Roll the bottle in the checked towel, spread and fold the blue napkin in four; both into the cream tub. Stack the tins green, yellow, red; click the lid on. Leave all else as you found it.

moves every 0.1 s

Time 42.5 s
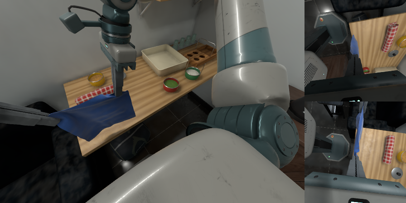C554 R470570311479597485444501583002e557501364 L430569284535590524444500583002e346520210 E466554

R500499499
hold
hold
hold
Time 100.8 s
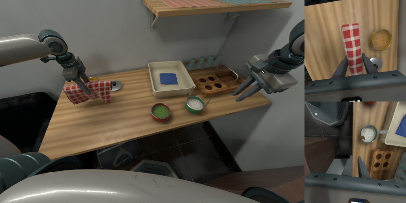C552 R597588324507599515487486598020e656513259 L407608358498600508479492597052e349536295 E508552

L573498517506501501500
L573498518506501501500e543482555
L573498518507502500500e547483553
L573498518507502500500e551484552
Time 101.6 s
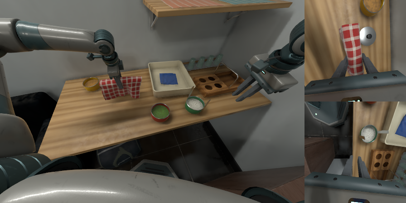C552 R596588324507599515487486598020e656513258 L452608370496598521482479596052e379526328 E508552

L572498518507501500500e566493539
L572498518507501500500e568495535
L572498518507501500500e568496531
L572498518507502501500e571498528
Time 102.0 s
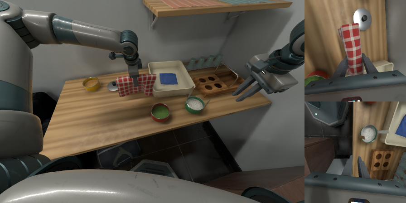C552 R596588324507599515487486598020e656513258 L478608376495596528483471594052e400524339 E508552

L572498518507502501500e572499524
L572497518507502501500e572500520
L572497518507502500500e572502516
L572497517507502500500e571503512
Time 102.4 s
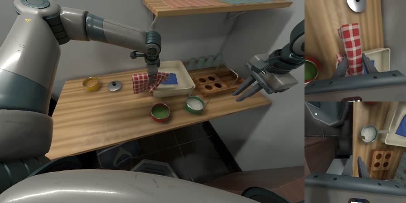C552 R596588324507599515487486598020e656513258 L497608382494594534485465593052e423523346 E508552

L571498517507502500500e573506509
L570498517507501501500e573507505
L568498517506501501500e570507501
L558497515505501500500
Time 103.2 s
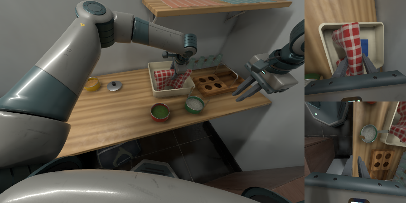C552 R596588324506599515487486598020e655513258 L534608391493589545488455588052e457526347 E508552

hold
hold
hold
hold
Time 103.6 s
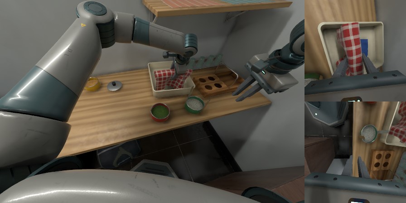C552 R596588324506599515487486598020e656513258 L535608391494589545488454588052e457526347 E508552

hold
L497498499
hold
L497498499
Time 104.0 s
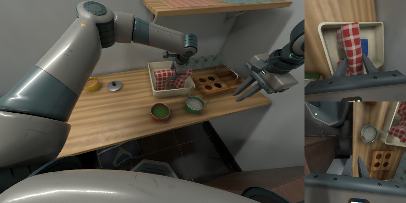C552 R596588324506599515487486598020e656513258 L534608391494589545488454588052e457526347 E508552

hold
hold
hold
hold
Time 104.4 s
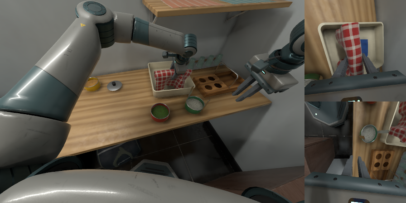C552 R596588324506599515487486598020e656513258 L534608391494589545488454588052e457526347 E508552

hold
hold
hold
hold
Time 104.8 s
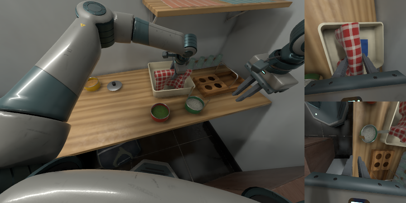C552 R596588324506599515487486598020e656513258 L534608391494589545488454588052e457526347 E508552

L497501510
L496505522
L494514536499500500500
L494522539498500499500
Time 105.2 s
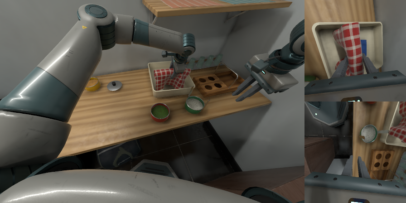C552 R596588324506599515487486598020e656513258 L534610397494589545488455588052e457529348 E508552

L497532519493500499500
L500538493489501498500e504529504
L504541470485501498500e504528503
L504539460484500498500e502525502
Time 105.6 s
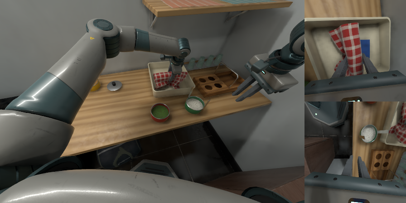C552 R596588324506599515487486598020e656513258 L533622399495593535488464593052e458538349 E508552

L504533461486500498500
L503527467488500498500
L502517477
L501509487496500499518
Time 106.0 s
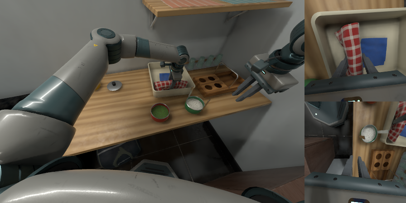C552 R596588324506599515487486598020e656513258 L535631389497597522488477597052e458544350 E508552

L500503494
hold
hold
hold
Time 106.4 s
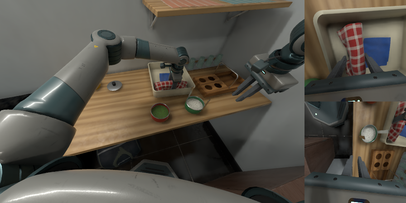C552 R596588324506599515487486598020e656513258 L535632388497598521487479597070e458544350 E508552

hold
hold
hold
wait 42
L499497499
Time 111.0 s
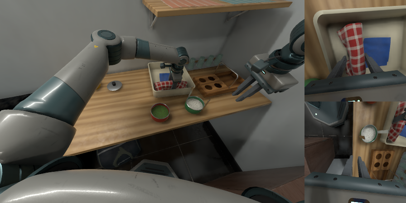C552 R596588324506599515487486598020e656513258 L535632388497598521488479597070e458545350 E508552

L499488496
L500476493
L499459488
L497447483e493468498
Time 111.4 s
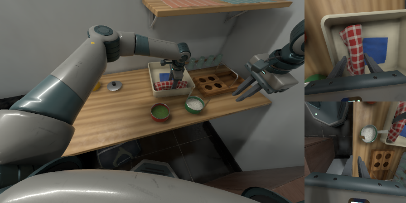C552 R596588324506599515487486598020e656513258 L535625386497598521488479597070e457541350 E508552

L487444475499501500500e483464498
L474449467497503500500e470465498
L461459461496504501500e458471498
L453467458495505500500e450476497
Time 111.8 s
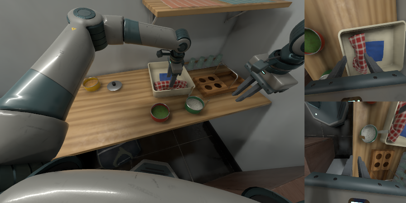C552 R596588324506599515487486598020e655513258 L528610376498598519490481598070e448530349 E508552

L449472456495505501500e447479495
L447474455495505501500e445481493
L446475454495505501500e446483491
L446475454495505501500e445484489
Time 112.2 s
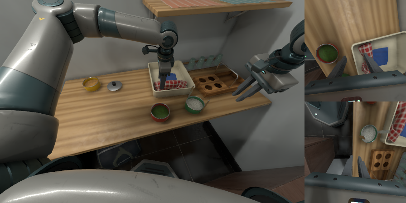C552 R596588324506599515487486598020e656513258 L512601363498599515496485599070e431523347 E508552

L446475454494505501500e445487487
L446475454494506501500e445486484
L447475455494506500500
L448476456495505500500
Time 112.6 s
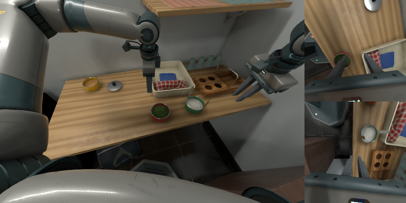C552 R596588324506599515487486598020e656513258 L496593349499599510502490599070e414518343 E508552

L455480462495504500500
L464484470496503501500
L478490481
L488495490
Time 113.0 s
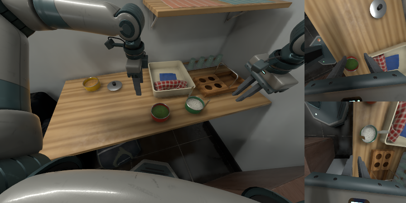C552 R596588324506599515487486598020e656513258 L486589341499600507505493600070e401516338 E508552

hold
L498499498
hold
hold
R489503500500500500507 L490502504500501500503
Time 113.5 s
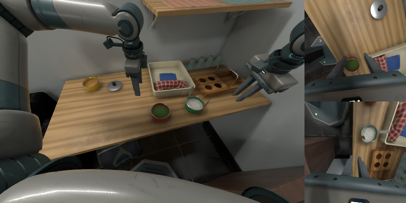C552 R596588324506599515487486598020e656513258 L484589340499600506505494600070e401516337 E508552

R477507501499499500520 L479506510500501500509
R460513502498499500500e479485538 L463511519499501500500
R446518503497499501514e470482550 L450515525499501499505
R437522503497498501500e463482558 L442517530499501499500
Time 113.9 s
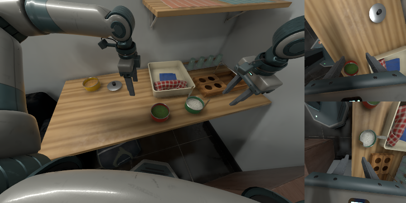C552 R587591325506599514486487598054e651509268 L476591345499600506507494600084e392520334 E508552

R433524503496498502514e457486562 L439518531499501500506
R433524503497498502500 L439518531499502500500
R433524503497498502514 L439518531499502500506e459521474
R433524503497498502500 L438519531
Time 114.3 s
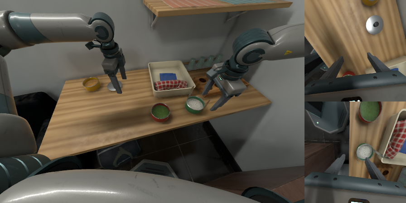C552 R567599326505599510484491598082e637505287 L458597355500600504508496600096e377528326 E508552

R432524502496498502513 L438519532500501501506
R432525502496498503500e443507555 L438519532500501501500
R432525503496498503514e440510552 L438518532500501501506
R433525503497498503500e439513548 L438518531499501500500
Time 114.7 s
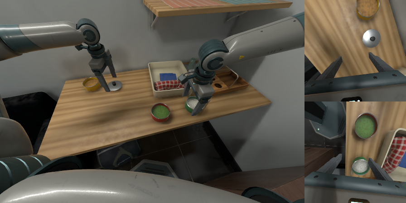C552 R546607327503600505482495598108e619506305 L438603365500600503510497599108e366534318 E508552

R433524503497498503513e439515544 L439518531500501500506
R434524502497498502500 L439518532500502500500
R436523502497498502507 L439518532500502501505
R445520502497498502500 L439518532
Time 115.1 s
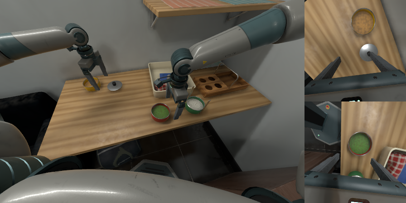C552 R525615329502600502480499598128e600510318 L419610375500600501512498599119e361539312 E508552

R457515502 L440518532500501501506e495508495
R474509500 L440517531500501501500
R487504499 L443516530500501501503
L451513526500501501500
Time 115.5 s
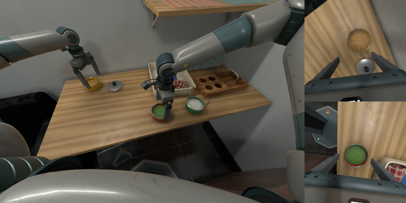C552 R514619329501600500479500598128e590514323 L400616386500600500513500599128e359541311 E508552

L462511520
L476506513
hold
hold
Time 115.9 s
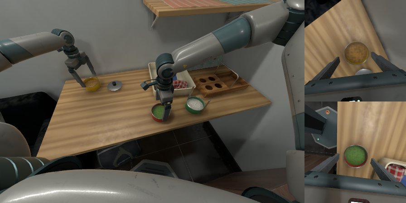C552 R514619329500600500479500598128e590514324 L390619391500600500514500599128e360543311 E508552

hold
L501498499500500500500
hold
L501499499
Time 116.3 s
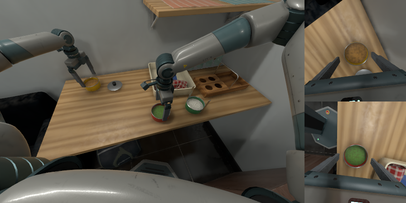C552 R514619329500600500479500598128e590514324 L390619391500600500514500599128e360543311 E508552

R501500499 L501500499
R501507500 L500506500
R500515501 L499514502
R500527501e494519508 L498526502
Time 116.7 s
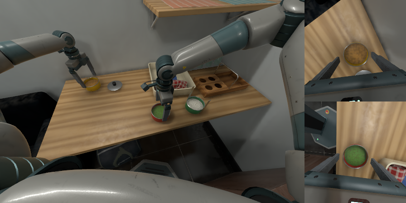C552 R513621330500600500479500598128e590516324 L390621392500600500514500599128e360544312 E508552

R500534500e493522509 L499533501
R500534499e493523509 L500534500
R500528499e495519507 L500528499
R501518498 L500518498
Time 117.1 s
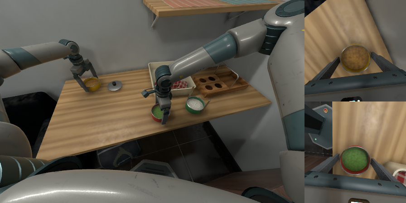C552 R513632330500600500479500598128e588522327 L389632392500600500514500599128e361548313 E508552

R501509499
hold
L501499499
hold
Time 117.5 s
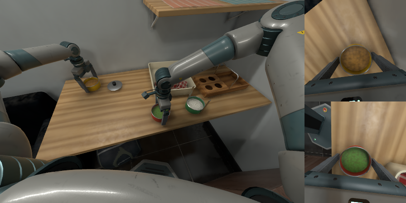C552 R513633330500600500479500598128e587523327 L389633392500600500514500599128e361549313 E508552

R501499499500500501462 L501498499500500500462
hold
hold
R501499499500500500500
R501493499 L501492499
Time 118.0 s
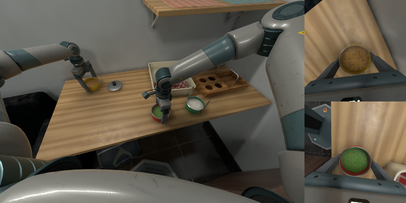C552 R513633330500600500479500598111e588524327 L389633392500600500514500599111e361549313 E508552

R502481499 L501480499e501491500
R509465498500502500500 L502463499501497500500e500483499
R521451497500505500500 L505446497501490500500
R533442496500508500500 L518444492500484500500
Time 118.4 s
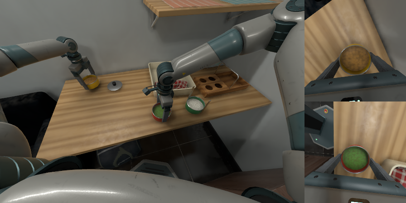C552 R516625330500600500481500598113e591518324 L390625392500600500511500599111e360545312 E508552

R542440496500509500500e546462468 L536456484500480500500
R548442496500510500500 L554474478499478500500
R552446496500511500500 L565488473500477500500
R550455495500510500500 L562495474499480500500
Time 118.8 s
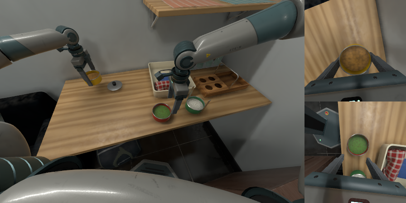C552 R529607329499600500491500600090e607506313 L403614387500600501488499599111e360540312 E508552

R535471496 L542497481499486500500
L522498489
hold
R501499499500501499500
